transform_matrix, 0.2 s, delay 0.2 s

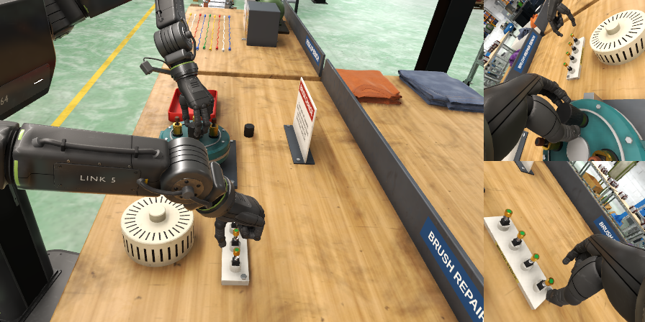R 675 -216 974, 0 0 -100, 81 58 0, 30, tips 13 10 105, 12 69 105, 5 37 62, -9 33 56, -18 33 50. L 505 67 1014, -1 2 -100, -78 62 2, 35, tips 12 -15 105, 20 -63 105, 5 -63 106, -8 -35 53, -18 -33 49. Base. Camera 731 -655 1435, -12 82 -56, 98 19 7
right matrix: -0.583 0.812 0.001 0.675 0.812 0.583 -0.001 -0.216 -0.002 0.000 -1.000 0.974; gripper: 0.030; thumb: 0.013 0.010 0.105; index: 0.012 0.069 0.105; middle: 0.005 0.037 0.062; ring: -0.009 0.033 0.056; little: -0.018 0.033 0.050
left matrix: -0.620 -0.785 -0.011 0.505 -0.785 0.619 0.021 0.067 -0.010 0.022 -1.000 1.014; gripper: 0.035; thumb: 0.012 -0.015 0.105; index: 0.020 -0.063 0.105; middle: 0.005 -0.063 0.106; ring: -0.008 -0.035 0.053; little: -0.018 -0.033 0.049
base: 0.000 0.000 0.000

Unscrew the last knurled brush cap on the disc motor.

right matrix: -0.583 0.812 0.001 0.675 0.812 0.583 -0.001 -0.217 -0.002 0.000 -1.000 0.974; gripper: 0.031; thumb: 0.012 0.010 0.105; index: 0.012 0.070 0.105; little: -0.018 0.033 0.049
left matrix: -1.000 0.028 -0.001 0.508 0.028 1.000 0.007 0.067 0.001 0.007 -1.000 1.015; index: 0.020 -0.062 0.105; middle: 0.005 -0.062 0.105; ring: -0.008 -0.035 0.055; little: -0.018 -0.033 0.050
